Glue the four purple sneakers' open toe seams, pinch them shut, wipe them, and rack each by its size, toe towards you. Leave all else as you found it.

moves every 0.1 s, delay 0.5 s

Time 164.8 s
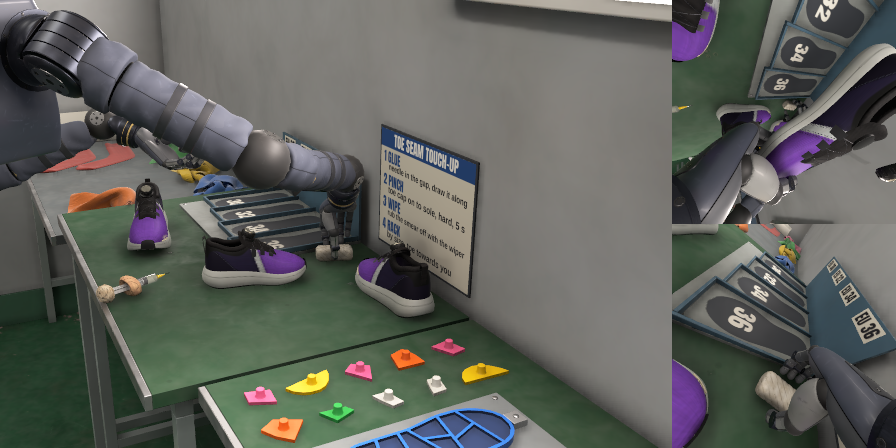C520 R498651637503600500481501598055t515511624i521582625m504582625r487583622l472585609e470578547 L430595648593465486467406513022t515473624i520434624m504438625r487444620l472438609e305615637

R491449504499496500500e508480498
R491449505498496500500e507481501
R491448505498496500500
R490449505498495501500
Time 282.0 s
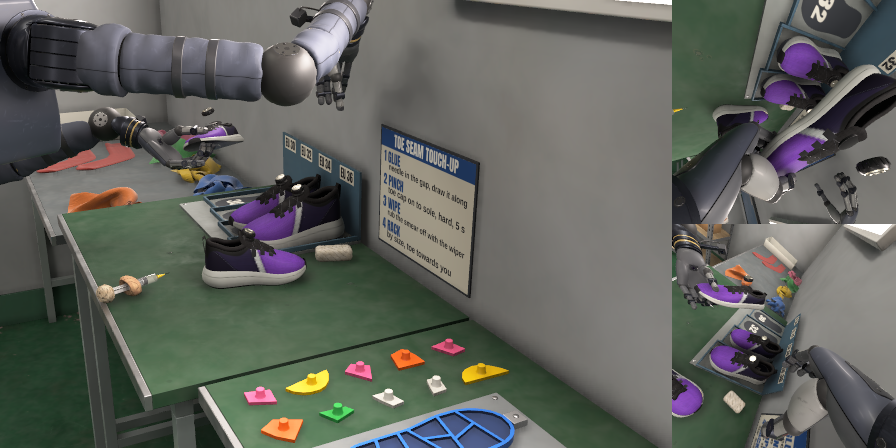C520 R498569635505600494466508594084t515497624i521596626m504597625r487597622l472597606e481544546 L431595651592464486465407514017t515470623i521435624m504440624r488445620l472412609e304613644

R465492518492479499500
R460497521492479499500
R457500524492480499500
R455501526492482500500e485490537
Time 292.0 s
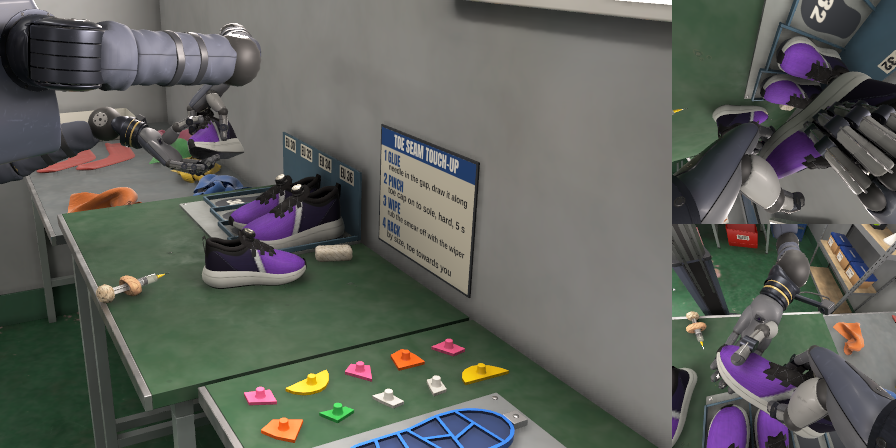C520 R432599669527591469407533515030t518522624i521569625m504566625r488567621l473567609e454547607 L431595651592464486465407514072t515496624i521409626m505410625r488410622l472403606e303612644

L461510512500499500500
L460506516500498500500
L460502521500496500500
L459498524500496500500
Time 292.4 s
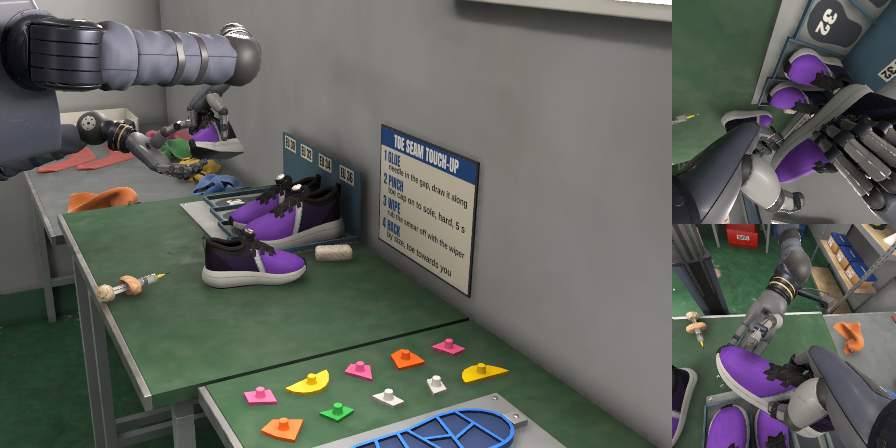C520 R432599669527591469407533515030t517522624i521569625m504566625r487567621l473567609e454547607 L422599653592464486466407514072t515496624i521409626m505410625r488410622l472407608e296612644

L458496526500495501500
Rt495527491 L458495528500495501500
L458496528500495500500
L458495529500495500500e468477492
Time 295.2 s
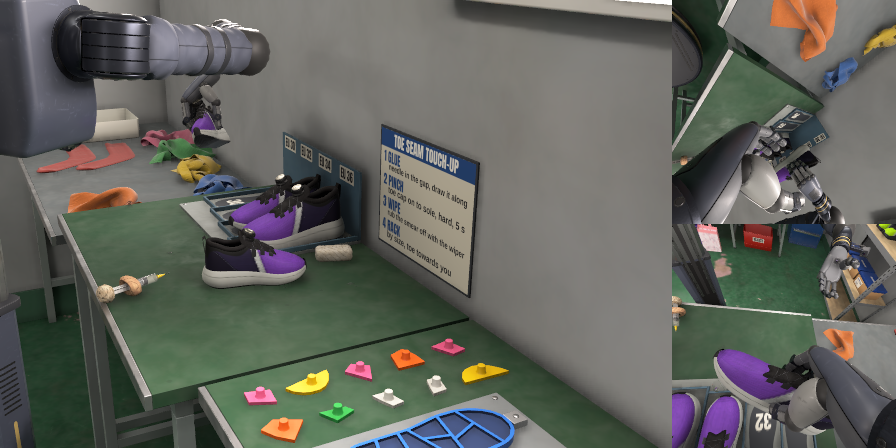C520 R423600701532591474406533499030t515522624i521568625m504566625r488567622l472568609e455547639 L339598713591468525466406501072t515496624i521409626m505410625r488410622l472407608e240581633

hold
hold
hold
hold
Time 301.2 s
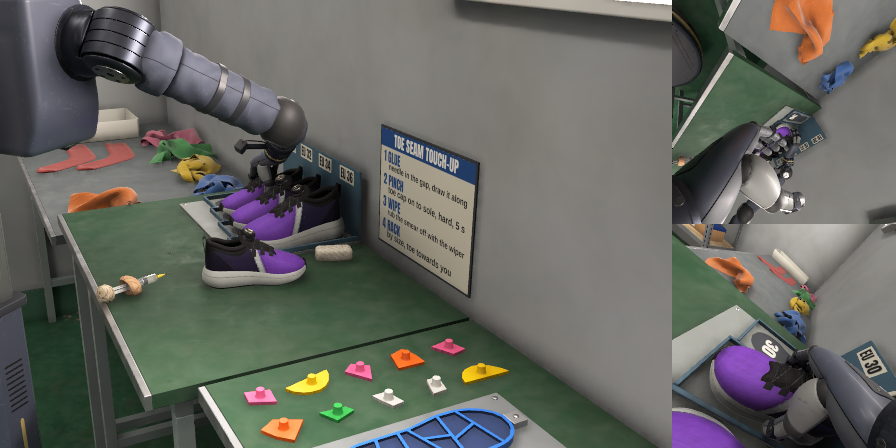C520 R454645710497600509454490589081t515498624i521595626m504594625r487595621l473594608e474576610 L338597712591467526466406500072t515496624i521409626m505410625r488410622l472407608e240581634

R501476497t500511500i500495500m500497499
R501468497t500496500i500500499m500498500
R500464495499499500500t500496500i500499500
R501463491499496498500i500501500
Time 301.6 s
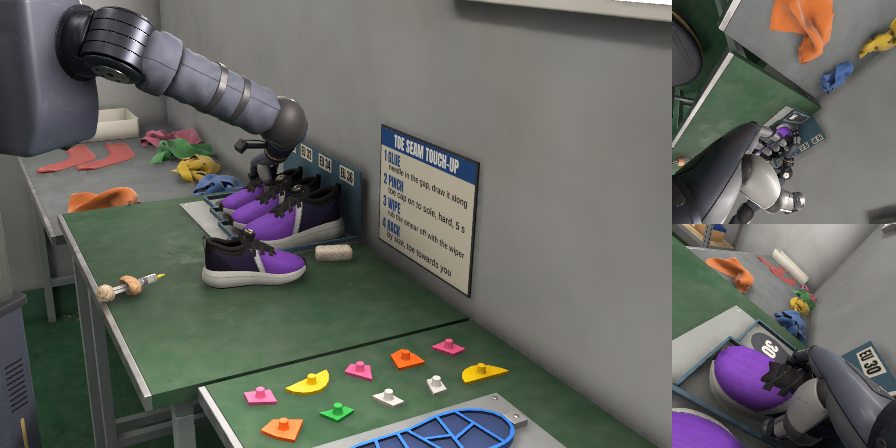C520 R454644710497600509454490588078t515501625i521594626m504594626r487593621l473592608e474576610 L338597712591467526466406500072t515496624i521409626m505410625r488410622l472407608e240581634

R500466487498491496500
R499471481498486493500
R498476476497481491500
R499482471497477489500
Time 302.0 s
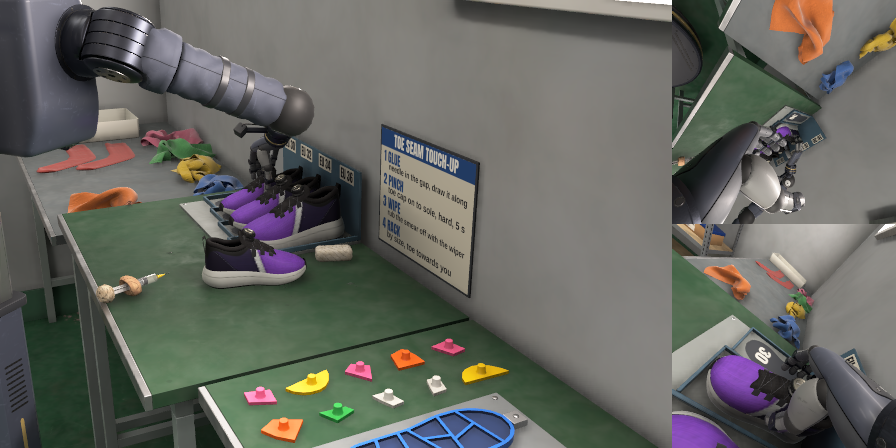C520 R454633709497600509454490588068t515507625i521590625m504591625r487591621l474589609e478571608 L338597712591467526466406500072t515496624i521409626m505410625r488410622l472407608e240581634

R498486469496474488500e508484491
R499491467496473488500e507486492
R499494467496473489500e506489491
R500497467496472490500
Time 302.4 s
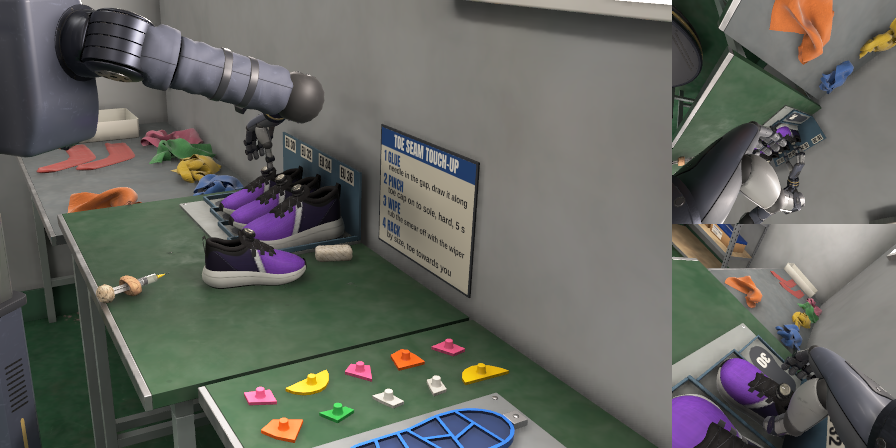C520 R454621703502600508443495582072t515503625i521591626m504591625r487591621l474589609e483563604 L338597712591467526466406500072t515496624i521409626m505410625r488410622l472407608e240581634

R501498466495471491500
R502500466495472492500
R502500466496472492500
R502500465496471493500
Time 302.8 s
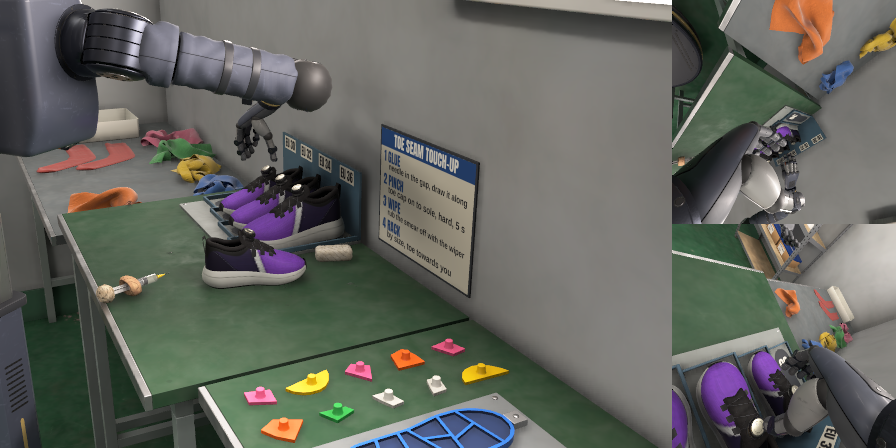C520 R455614688519598507416513552073t515503625i521591626m504591625r487591621l474589609e487557600 L338597712591467526466406500072t515496624i521409626m505410625r488410622l472407608e240581634

R502500465495471494500
R502501466494471495500
R503502466494471496500e503493491
R503502466494471496500
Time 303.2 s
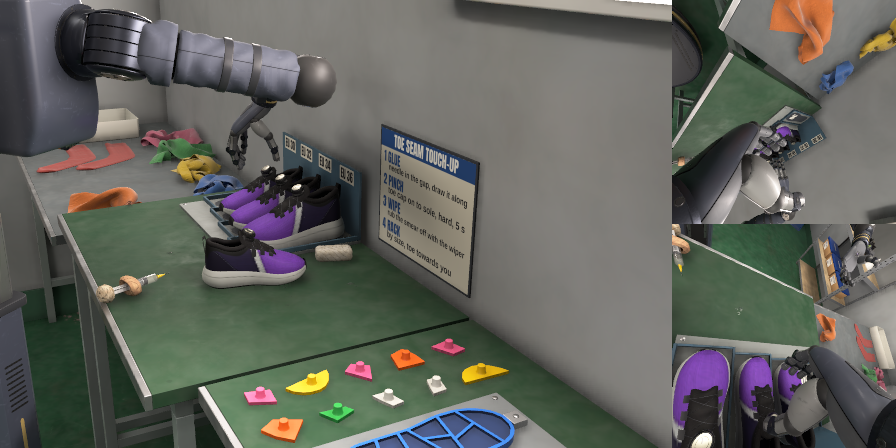C520 R455613676527596511405525518073t515503625i521591626m504591625r487591621l474589609e489554595 L338597712591467526466406500072t515496624i521409626m505410625r488410622l472407608e240581634

R503502466494472497500
R503503466493472498500
R504503466492471499500
R503503466492471500500
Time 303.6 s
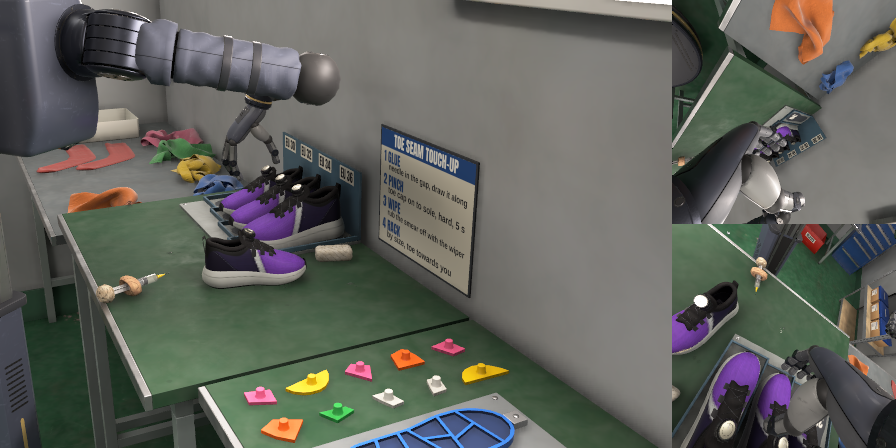C520 R456613659530594518411534469073t515503625i521591626m504591625r487591621l474589609e490552590 L338597712591467526466406500072t515496624i521409626m505410625r488410622l472407608e240581634

R503504466492472501500
R503505466491472502500
R503505466490472502500
R502508466490472503500
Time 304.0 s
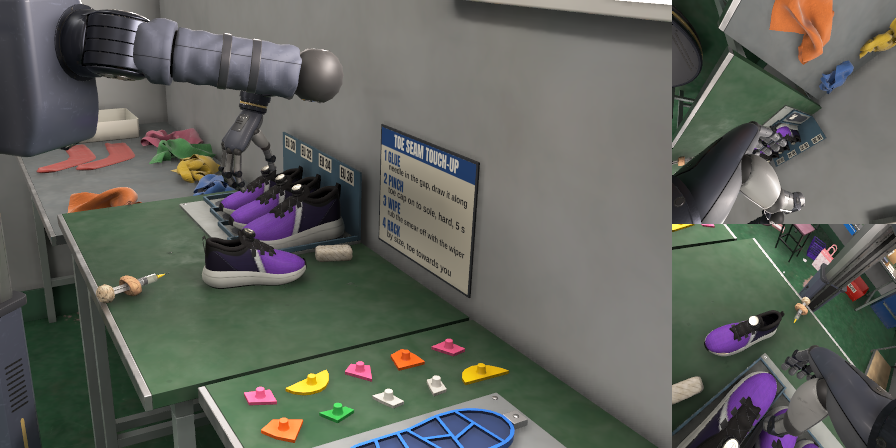C520 R458614645525594522434533433073t515503625i521591626m504591625r487591621l474589609e492550584 L338597712591467526466406500072t515496624i521409626m505410625r488410622l472407608e240581634

R502511466489473504500
R502513468489475504500e500501493
R502514473491478503500e500500495
R502513479493483503500
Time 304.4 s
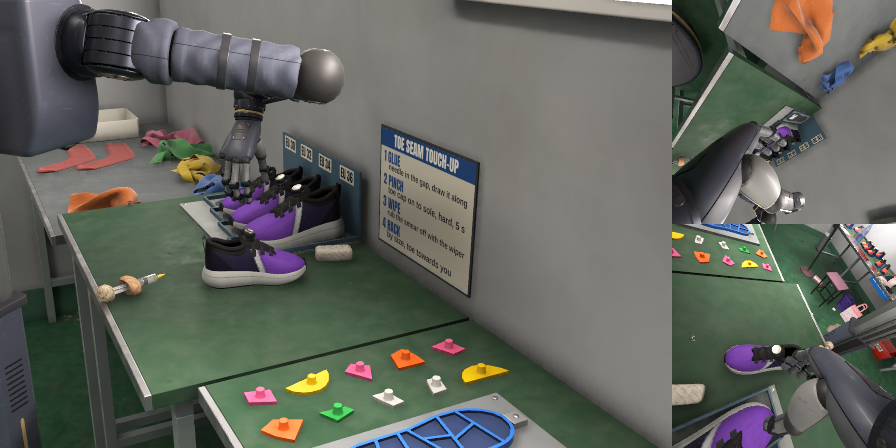C520 R459616630514597519468522408073t515503625i521591626m504591625r487591621l474589609e492550579 L338597712591467526466406500072t515496624i521409626m505410625r488410622l472407608e240581634

R501510485494488502500
R501507491496493501500
R500503497
hold
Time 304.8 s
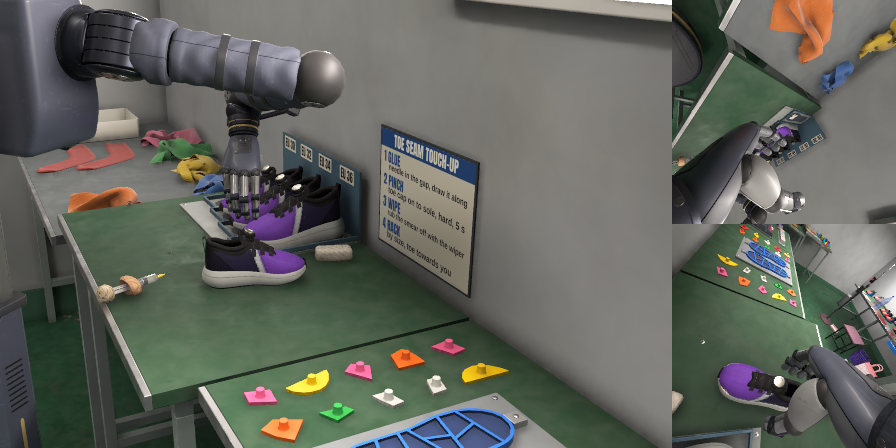C520 R459621615503600507506507400073t515503625i521591626m504591625r487591621l474589609e492550575 L338597712591467526466406500072t515496624i521409626m505410625r488410622l472407608e240581634

hold
R500507500
R500515500
R500524500
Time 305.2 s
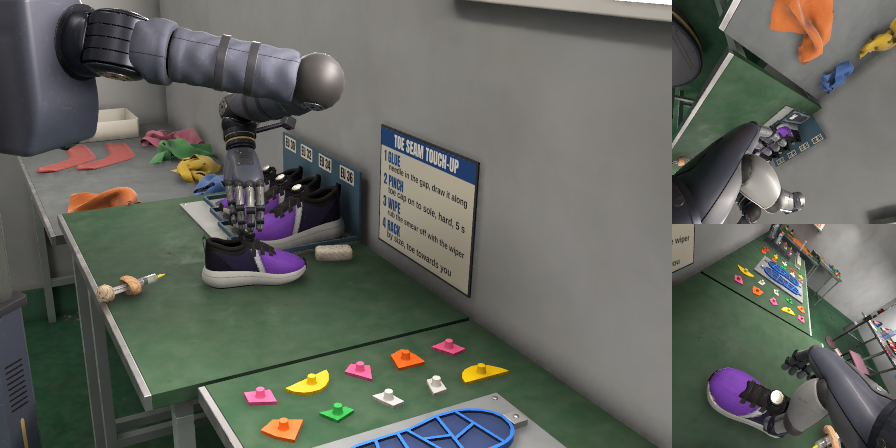C520 R460624609500600500522500402073t515503625i521591626m504591625r487591621l474589609e492551573 L338597712591467526466406500072t515496624i521409626m505410625r488410622l472407608e240581634

R500531501
R500533500
R499531500
R500526500
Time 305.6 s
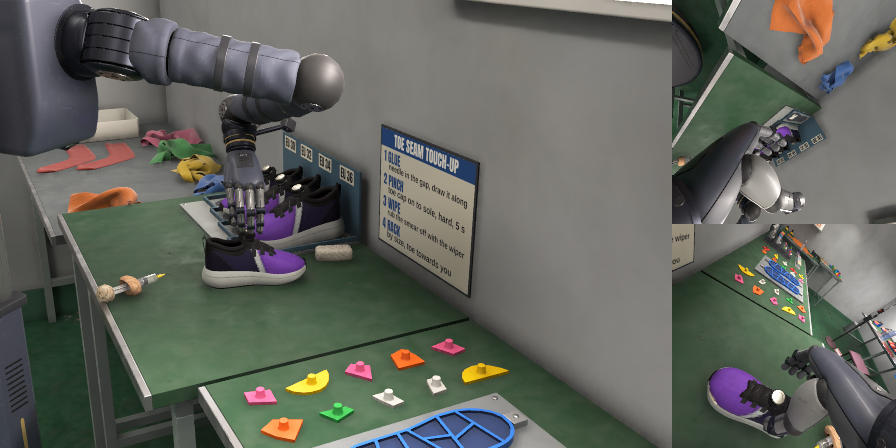C520 R460626609500600500521500402073t515503625i521591626m504591625r487591621l474589609e492552574 L338597712591467526466406500072t515496624i521409626m505410625r488410622l472407608e240581634

R500521500
R500514500
R500509500
hold
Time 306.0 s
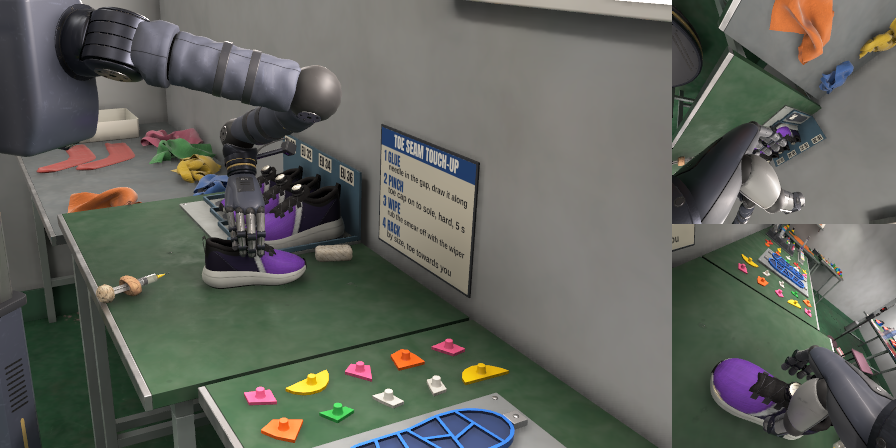C520 R460639609500600500521500402073t515503625i521591626m504591625r487591621l474589609e491557577 L338597712591467526466406500072t515496624i521409626m505410625r488410622l472407608e240581634

hold
hold
Rt500504500i500496500m500495500r500494500l499497500
R500500500l499497500
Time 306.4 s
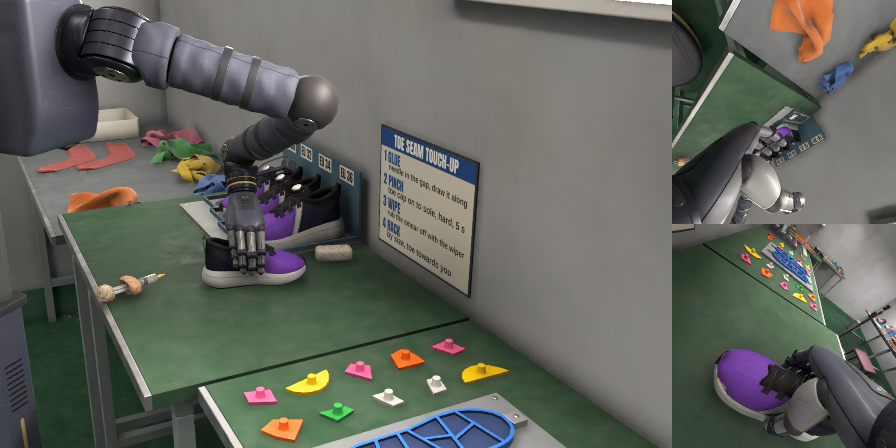C520 R459647610500600500521500402073t515503625i521591626m504591625r487591621l474589609e490561579 L338597712591467526466406500072t515496624i521409626m505410625r488410622l472407608e240581634

Ri500496500m500495500r500494500l499498500
Rt500499500i500496500m500495500r500495500l499501499
Ri500496500m500495500r500495500l499503498
Ri500496500m500495500r500495500l499508498
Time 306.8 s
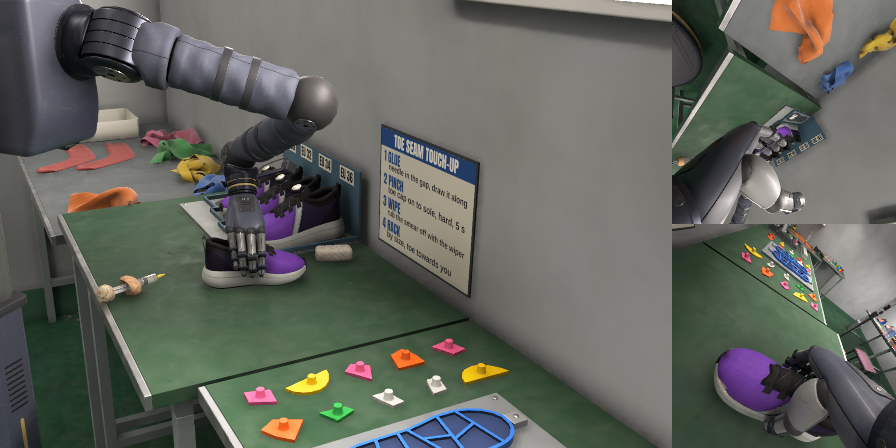C520 R460648609500600500521500402072t515503625i521591626m504591625r487591621l474589609e489561579 L338597712591467526466406500072t515496624i521409626m505410625r488410622l472407608e240581634

Ri500496500m500495500r500495500
Rt500499500i500495500m500495500r500495500
Ri500495500m500495500r500495500
Ri500500499m500495500r500495500
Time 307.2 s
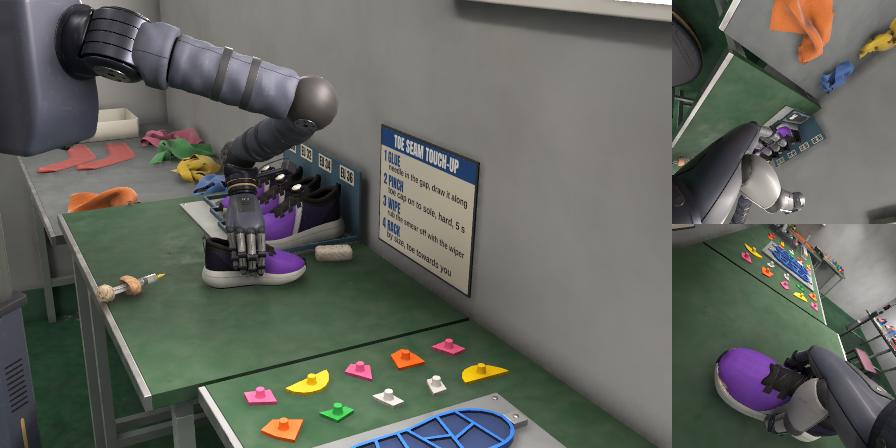C520 R460648610500600500521500402064t515505625i521585626m504584625r487584621l474583611e489561579 L338597712591467526466406500072t515496624i521409626m505410625r488410622l472407608e240581634

Rt500499500i500501500m500495500r500495500
Ri500502500m500494500r500501500
Rt500507500i500496500m500499499r500499500
Rt501521500i500489499m500497499r500498500l500499500
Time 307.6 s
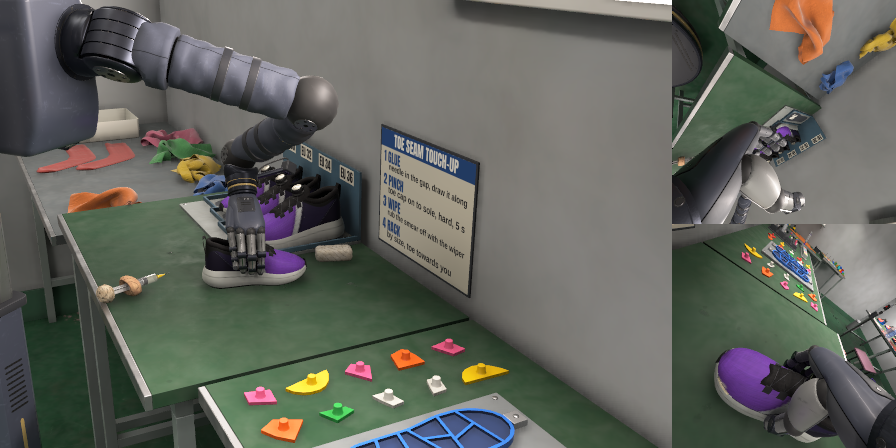C520 R460648609500600500521500402060t515505625i521581626m504578626r487578621l473590609e489561579 L338597712591467526466406500072t515496624i521409626m505410625r488410622l472407608e240581634

Rt502533497i500483498m500495498
Rt501532496i499484497m501492497r500496499l500498501
Rt501532495i499483497m501489497r501495499l500497501
Ri499481496m501487497
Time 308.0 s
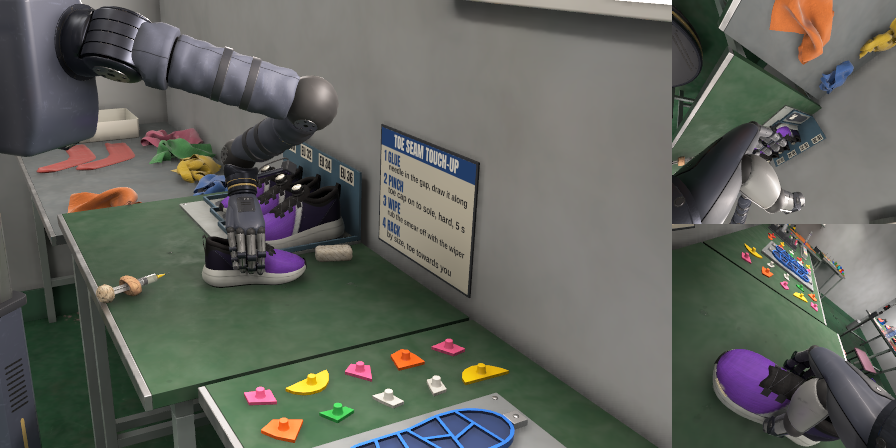C520 R460648609500600500521500402060t515502625i521581625m504573626r487574621l473591609e489561579 L338597712591467526466406500072t515496624i521409626m505410625r488410622l472407608e240581634

Rt501530494i500480496m500487497r501495499l500499500
Rr500495499
hold
R500497500
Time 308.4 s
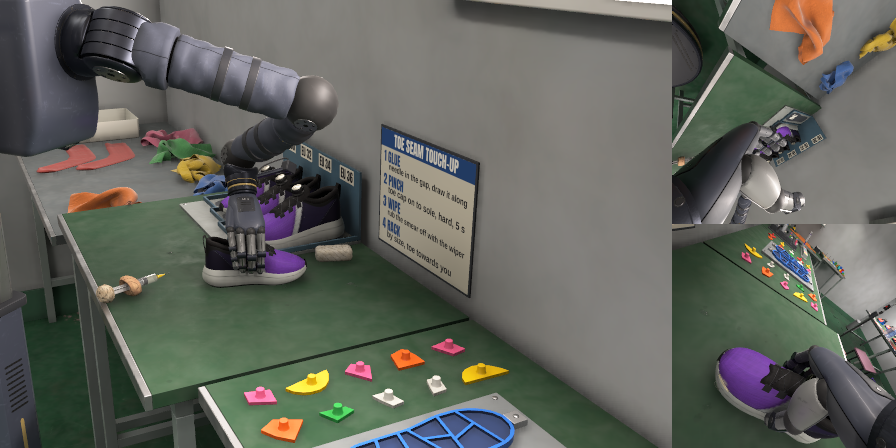C520 R460648610500600500521500402051t516509625i521577625m504574625r487574621l473589609e489561579 L338597712591467526466406500072t515496624i521409626m505410625r488410622l472407608e240581634

R500494500i499485496r500496500l500499500
R500488502500501500500t501531493i499480495m501486496
R499482505501502499500
R498475511502505498500m501486497r500496499l500499500
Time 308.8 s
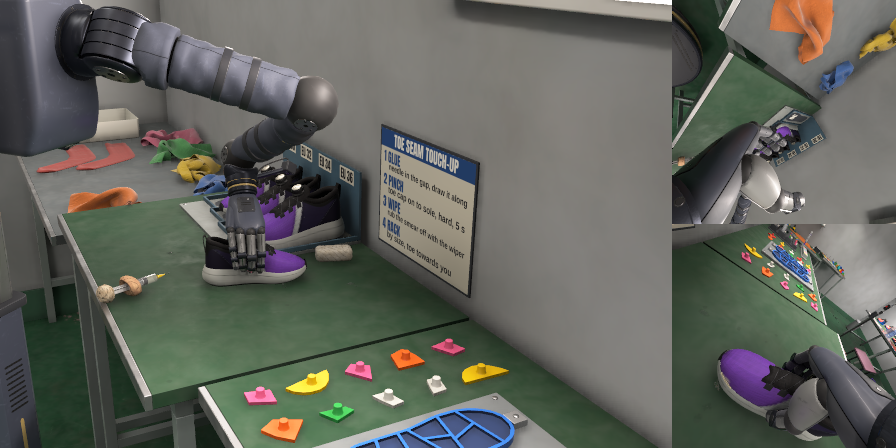C520 R460648609500600500521500402044t516513624i521573625m504570625r488570621l473587609e489561579 L338597712591467526466406500072t515496624i521409626m505410625r488410622l472407608e240581634

R497470517504509497500
R497468526506513496500
R496468534507517494500e501491517
R495470540507521493500e500492523 L503500499
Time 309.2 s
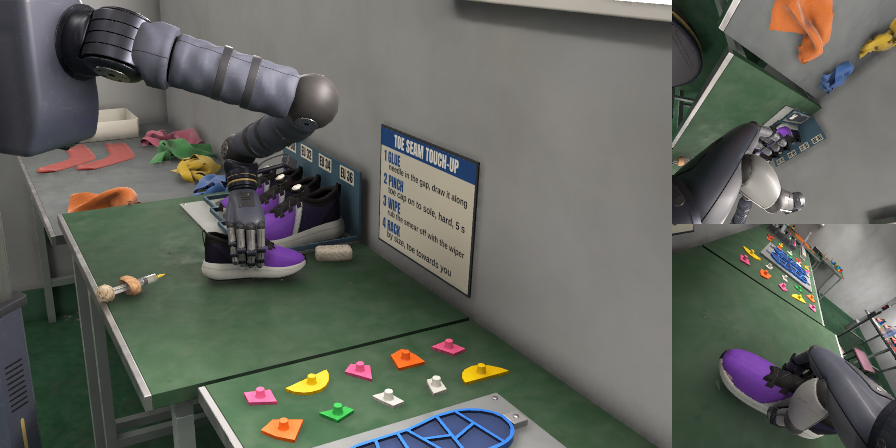C520 R460646610500600500521500402038t515516624i521571625m504568625r488568621l473586609e490560579 L338597712591467526466406500072t515496624i521409626m505410625r488410622l472407608e240581634

R493472544508523493500t502530491i499482495m500486495r500498500l500499500 L508501497500501500500
R492474546509524494500 L516501493
R491476546509525494500 L524502488500502500500
R489476546508526495500 L532502484500503500500
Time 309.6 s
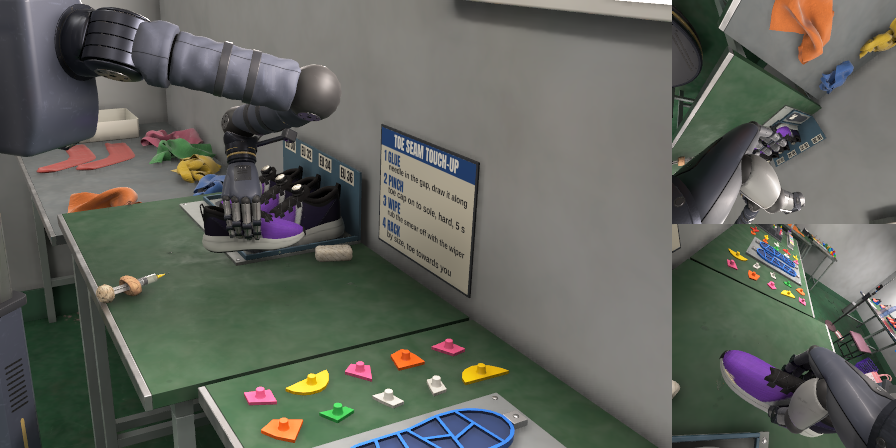C520 R459632619506600507505506400032t515518624i521567625m504564626r487565620l473585609e491557580 L338597712591467526466406500072t515496624i521409626m505410625r488410622l472407608e240581634

R487476546508526495500 L539503481500503500500
R486476547508527496500t502528492i500482494r500499500 L543504480500503500500
R485476546507527497500 L544504479500503500500
R483476545507527497500e488491531 L544503479500503501500e518513521
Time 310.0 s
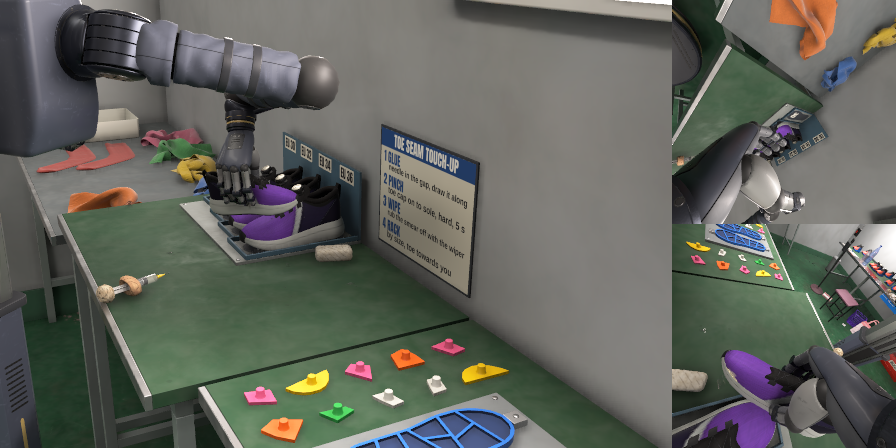C520 R456620638520597514472519406029t515520624i521565625m504563626r487564620l473584610e490554590 L343597710591467525466406501072t515496624i521409626m505410625r488410622l472407608e240581635

R481476544506528498500e486491531 L544503478500504501500
R479475544506528499500e485492529 L544503478500504500500
R477476543506528500500e484491528 L544504478500503500500
R475478541506529501500 L544503479500503500500
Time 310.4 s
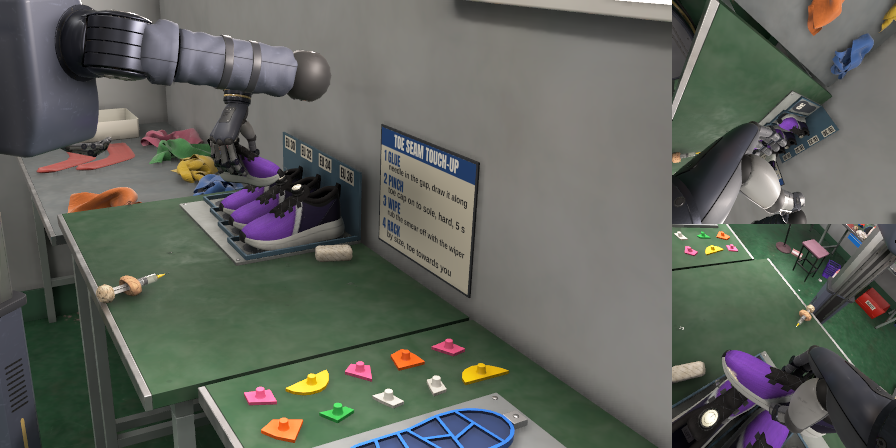C520 R451610658532594514440531426027t515521624i521565625m503562626r487563620l473584609e486553604 L360599702592467521466406502072t515496624i521409626m505410625r488410622l472407608e244583642

R473481541506529502500 L544503479500504501500
R473486537505527503500 L541503481500503501500
R476491532504523503500 L536503483500503500500
R481495524503518502500 L528502486
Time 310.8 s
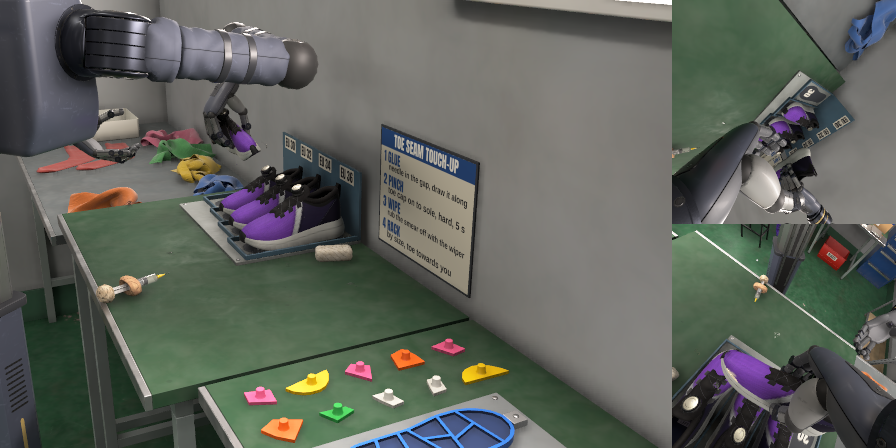C520 R443600677539592507417538459027t515521624i522564625m504562626r487563620l473584609e480550617 L379600693593466516465406503072t515496624i521409626m505410625r488410622l472407608e254592648

R486498517503513502500 L519501490
R491500509502508501500 L511501494500501501500
R496501503
hold
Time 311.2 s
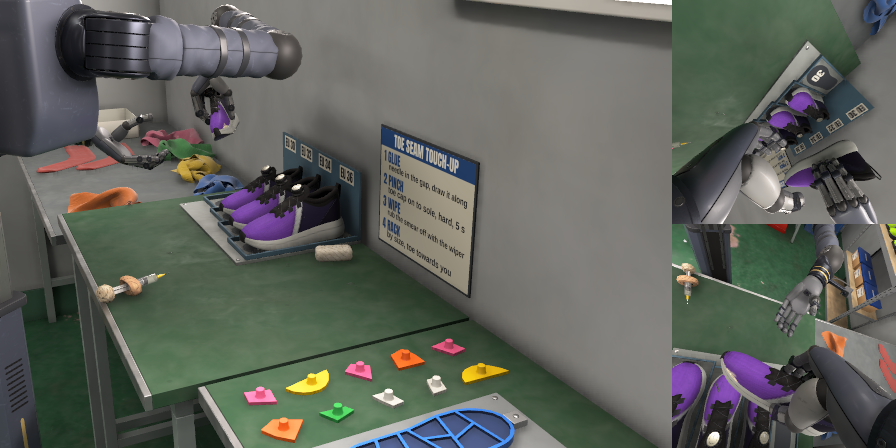C520 R431593694537593497407537499027t515521624i522564625m504561626r487563620l473584609e472547629 L398602684594467512466406505072t515496624i521409626m505410625r488410622l472407608e271605647

hold
hold
L505498500500501499500
Rm501487494r500499500 L512496501
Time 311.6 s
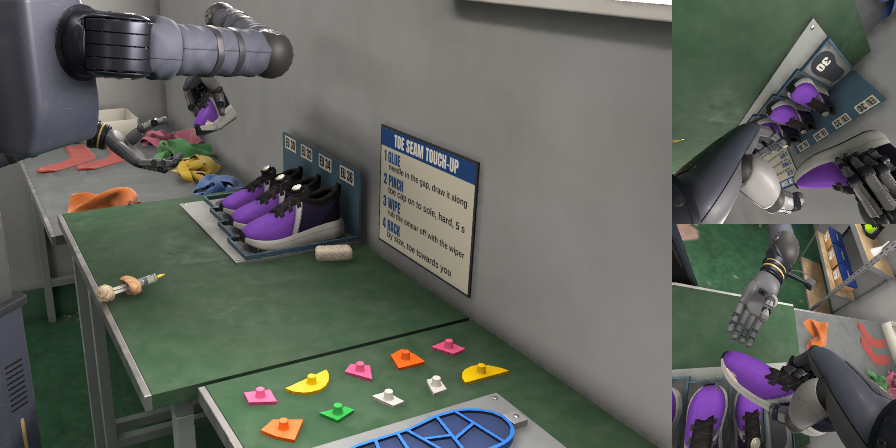C520 R426592700534594494408534516027t515521624i522564625m504561626r487563620l473584609e467548633 L405602680594467510466406505072t515496624i521409626m505410625r488410622l472407608e280610645

L520493503500502499500
L526491504501503499500
L528489505501503498500
L527490503501502498500
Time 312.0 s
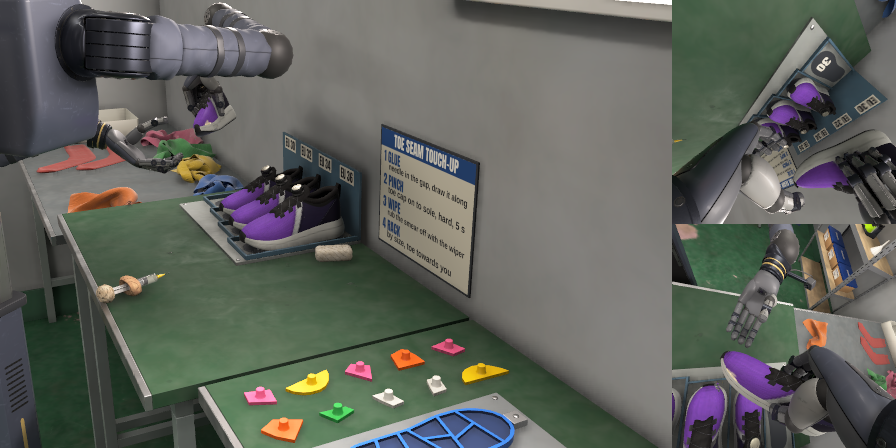C520 R426592700534594494408535516027t515521624i522564625m504561626r487563620l473584609e467548633 L405602680594467510466406506072t515496624i521409626m505410625r488410622l472407608e280610646

L523491502
L518492501
L513494500
L508497500
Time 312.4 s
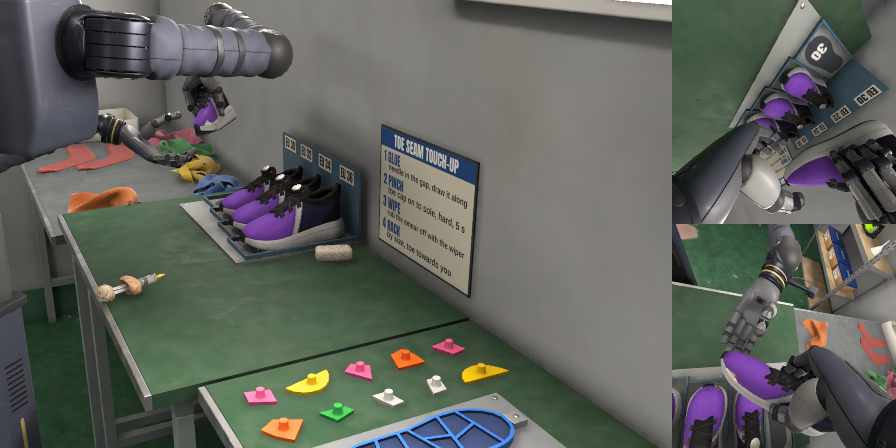C520 R426592700534594494408535516027t515521624i522564625m504561626r487562620l473584609e467548633 L414599682593465506465407506072t515496624i521409626m505410625r488410622l472407608e288612649

hold
hold
L500500500
hold
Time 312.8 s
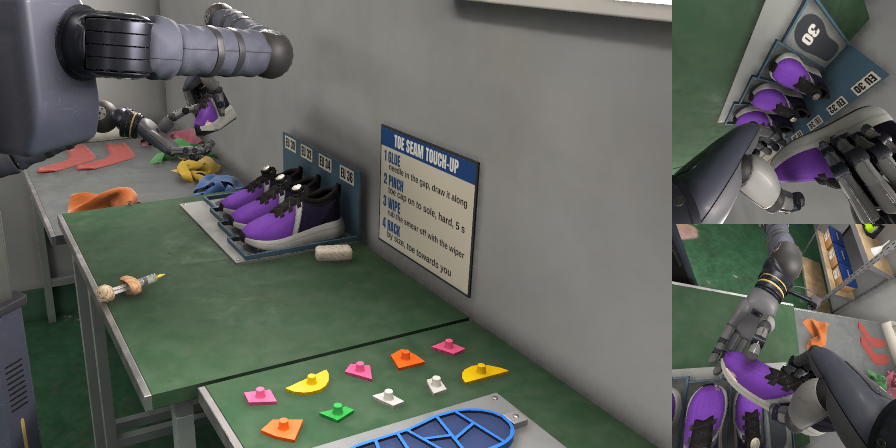C520 R426592700534594494408535516027t515521624i522564625m504561626r487562620l473584609e467548633 L424595683593464505463407506072t515496624i521409626m505410625r488410622l472407608e299612653

Lt500496500i500503500m499504501r500503500l501504501
Lt500495500i500504500m499505501r500504500
Rt503528492r500498500 Lt500495500m500505500r500504500l500505501
Lt500495500i500504500m500505500r499504500l500506500
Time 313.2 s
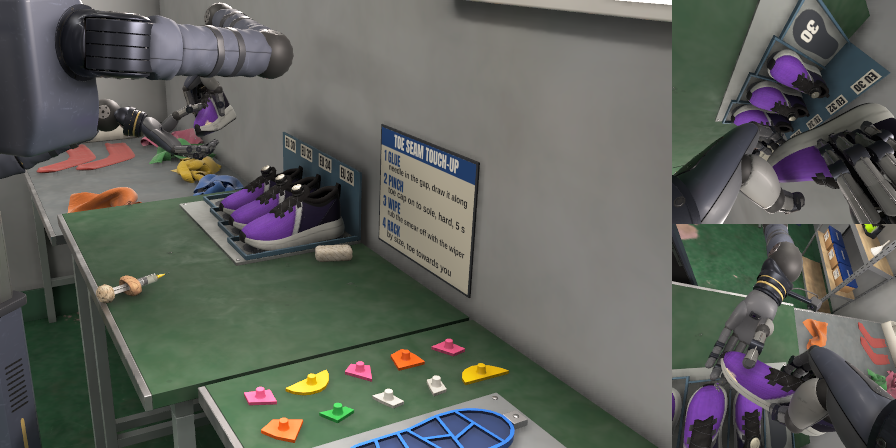C520 R426592700534594494408535516027t515521624i522564625m504561626r487562620l473584609e467548633 L425595683593464505463407506072t515496624i521409626m505410625r488410622l472407608e301613653

Lt500495500i500504500m500505500r499504500
Lt500495500i500504500m500505500r500505500l500505500
Lt500496500i500504500m500505500r500505500l500505500
Lt500496500i500505500m500505500r500505500l500506500
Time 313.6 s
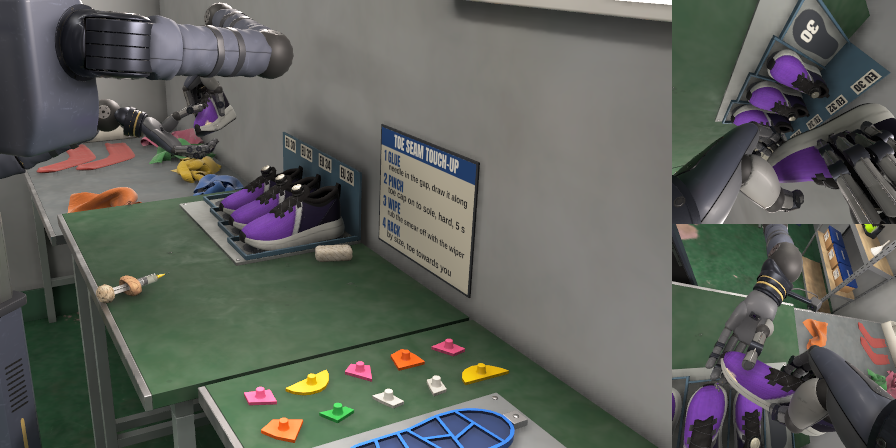C520 R426592700534594494408535516027t515521624i522564625m504561626r487562620l473584609e467548633 L425595683593464505464407506067t515494624i521412626m504413625r488412622l473411609e301613653

Rr501498499 Lt500496500m500505500r500505500l500505500
Lt500496500i500505500m500505500r500505500l500505500
Lt500496500i500505500m500505500r500505500l500505500
Lt500496500i500506500m500505500r500506500l500505500
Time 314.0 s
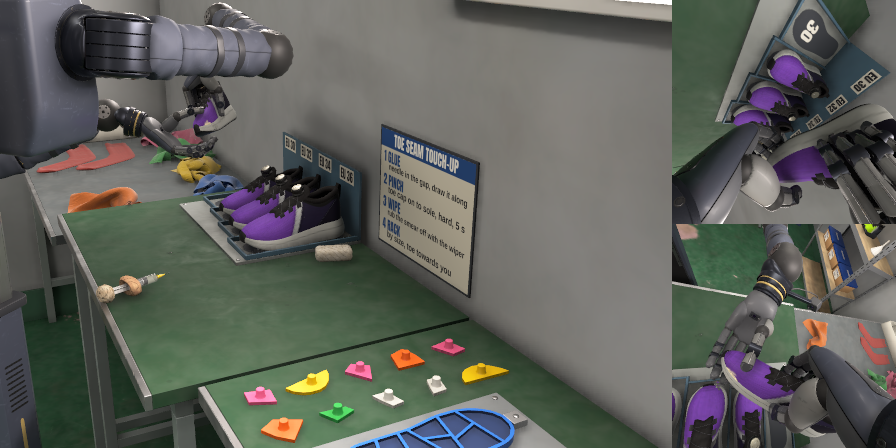C520 R426592700534594494408535516027t515521624i522564625m504561626r487562621l473584609e467548633 L425595683593464505463407506056t515488624i521416626m504419625r487417622l473417609e301613653

Lt500496500i500506500m500505500r500506500l500505500
Lt500501500i500503500m500505500r500506500l500505500
Lt500499500m500501500r500505500
Lt501486498i500507499m500502499
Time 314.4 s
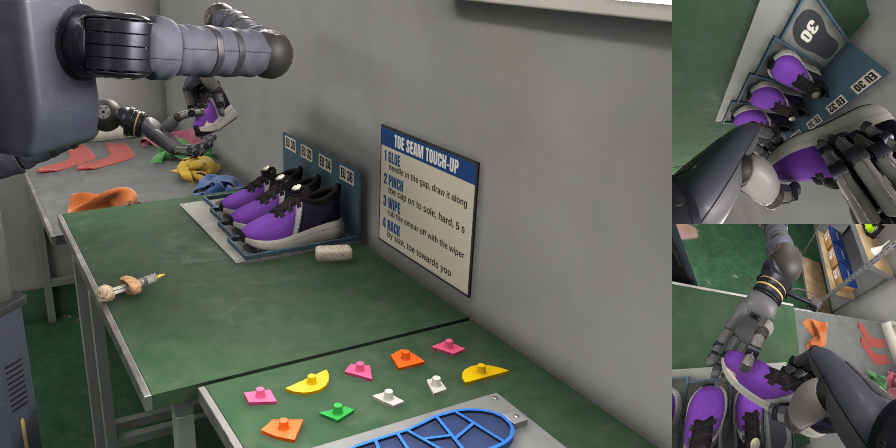C520 R426592700534594494408535516027t516521624i522564625m504561626r488561620l473584609e467548633 L425595683593464505463407506044t515483624i521422626m504426625r487424622l473425609e301613653

Lt502471493i500514497m500505498
Lt503463488i500519495m500509497
Lt504466488i500520494m500510496
Lt504467489i499523494m501513496r500503500l500503500
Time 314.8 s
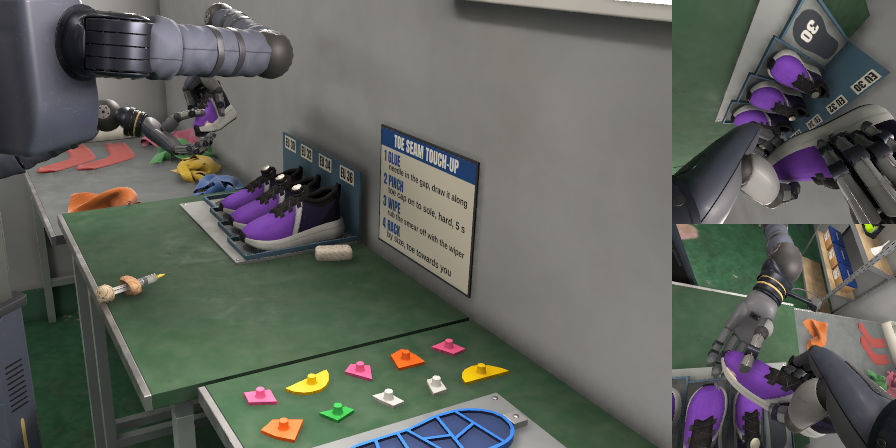C520 R426592700534594494408535516026t516521624i522564625m504561625r488561620l473584609e467548633 L425595683593464505464407506040t515483625i521427626m504431626r487431622l472431609e301613653

Lt503469489i499524493
R500499500500500501500 Lt503470490m501513496l500502500
hold
hold
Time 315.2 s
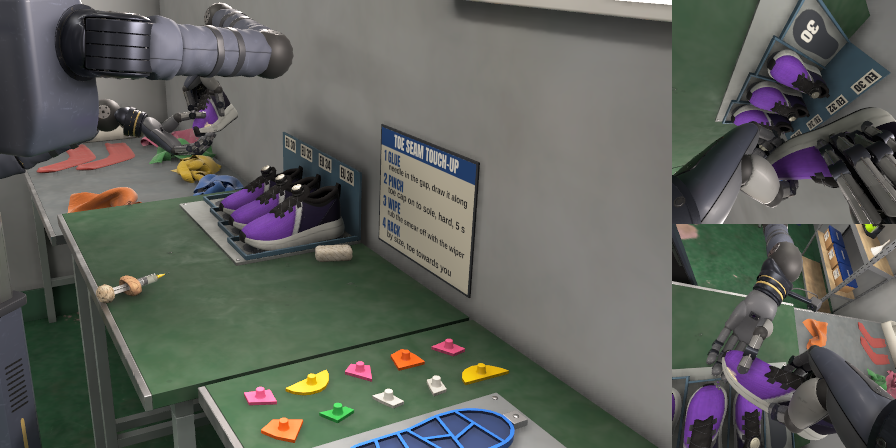C520 R426592700534594494408535516027t516521624i522564625m504561625r488561620l473584609e467548633 L425595683593464505464407506033t515476624i521427626m504430625r487433622l472432609e301613653

R500500499 Lt501471489i499520493m501513495r501505498
hold
hold
hold
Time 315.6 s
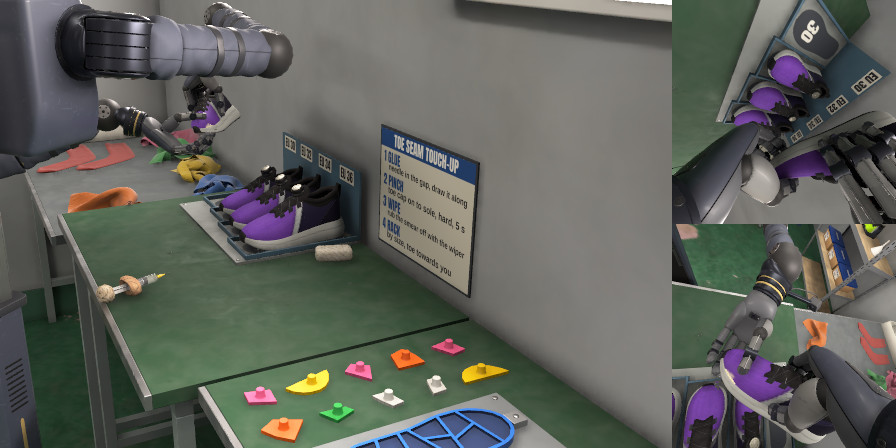C520 R426592700534594494408535516028t516520624i522564625m504561626r488561620l473584609e467548633 L425595683593464505464407506030t517474624i521429626m504431625r487436622l472434609e301613653

hold
hold
Lt500472490i500519495m500513496
Rt500530491m501486493r500498499
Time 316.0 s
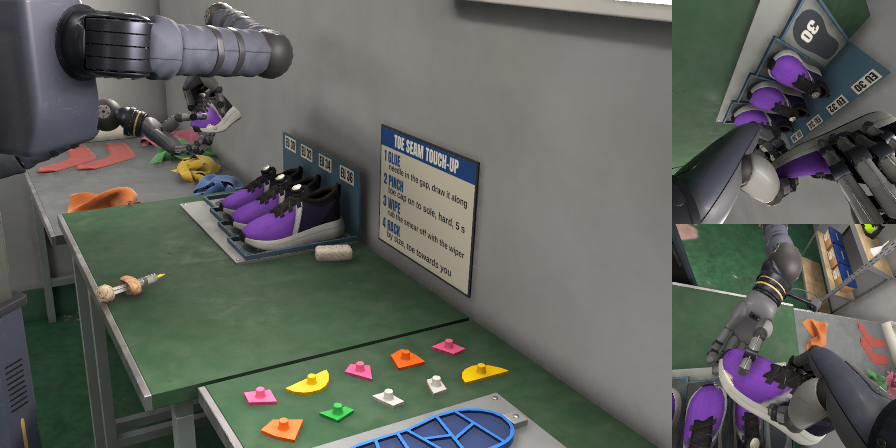C520 R426592700534594494408534516029t516519624i522564625m504562626r488562621l473584609e467548633 L425595683593464505464407506028t517473623i520431625m504431625r488436621l472434609e301613653

hold
hold
hold
hold
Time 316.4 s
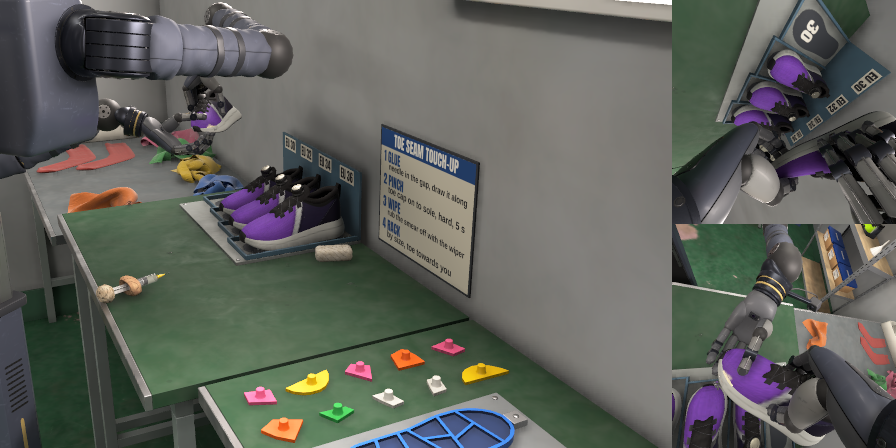C520 R426592700534594494408534516029t516519624i522565625m504562626r488562621l473584609e467548633 L425595683593464505464407506027t517473623i520431625m504431625r488437621l472434609e301613653

Lt499472490i500519494m501513495
hold
hold
hold
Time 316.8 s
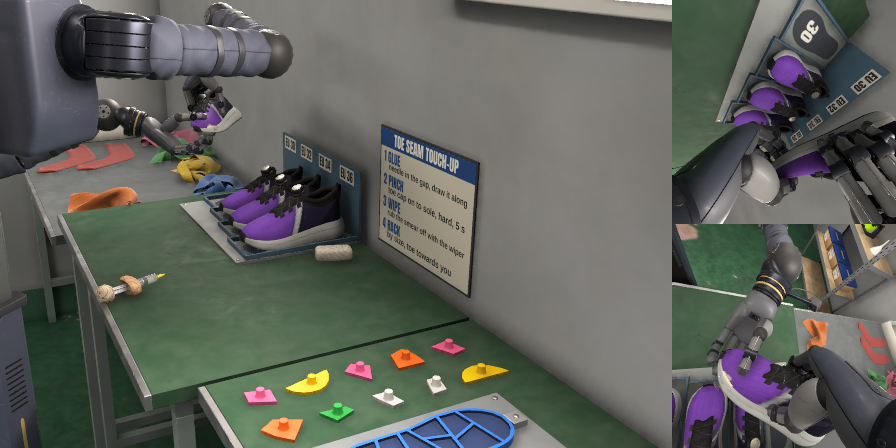C520 R426592700534594494408535516030t516519624i522565625m504562626r488563621l473584609e467548633 L425595683593464505464407506027t516473623i520431626m503431625r488437621l472434609e301613653

hold
hold
hold
hold
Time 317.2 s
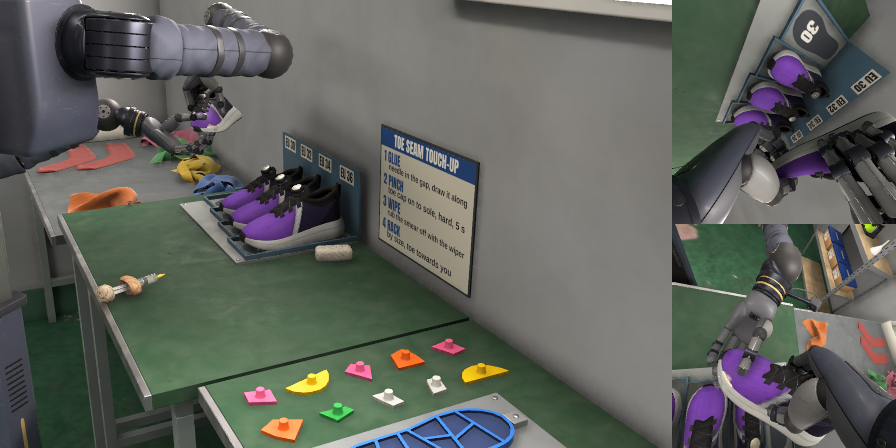C520 R426592700534594494408535516030t516518624i522565625m504562626r488563620l473584609e467548633 L425595683593464505464407506027t516473623i520431626m503431625r488436621l472434609e301613653

Rt499531491i498483494
hold
hold
hold
